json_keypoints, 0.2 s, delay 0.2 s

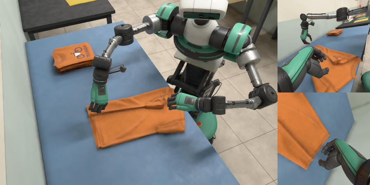R 728 -216 920, 4 -51 -86, 59 71 -39, 25, tips 15 26 124, 21 67 125, 4 67 125, -13 67 121, -28 70 109. L 525 93 921, -26 -42 -87, -33 88 -33, 29, tips 15 -25 124, 21 -69 125, 4 -69 125, -12 -69 121, -27 -71 109. Base. Camera 1213 332 1753, -57 -37 -73, -54 84 0
{"right": {"points": [722.9, -155.2, 1023.1, 714.8, -232.5, 928.9, 741.5, -200.5, 911.2], "thumb": [15.2, 26.5, 124.4], "index": [20.8, 66.7, 125.2], "middle": [3.8, 66.9, 125.1], "ring": [-12.6, 67.4, 121.4], "little": [-27.6, 69.6, 108.9]}, "left": {"points": [556.3, 143.8, 1025.3, 517.1, 114.3, 913.2, 533.2, 71.3, 929.4], "thumb": [14.8, -25.1, 124.0], "index": [21.3, -68.7, 125.3], "middle": [4.1, -68.9, 125.3], "ring": [-12.4, -69.3, 121.3], "little": [-27.4, -71.0, 108.8]}, "base": [0.0, 0.0, 0.000]}

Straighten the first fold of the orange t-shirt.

{"right": {"points": [722.9, -155.4, 1023.0, 714.7, -233.0, 928.9, 741.6, -200.7, 911.1], "thumb": [15.4, 25.9, 124.4], "index": [20.8, 66.6, 125.3], "middle": [3.8, 67.0, 125.1], "ring": [-12.7, 67.5, 121.3], "little": [-27.8, 69.2, 109.1]}, "left": {"points": [535.5, 112.7, 1031.1, 503.1, 96.8, 913.6, 516.9, 47.4, 928.6], "thumb": [14.9, -22.9, 124.0], "index": [21.2, -70.7, 125.3], "middle": [4.1, -70.8, 125.3], "ring": [-12.4, -71.3, 121.2], "little": [-27.4, -72.9, 108.8]}, "base": [0.0, -0.1, 0.000]}
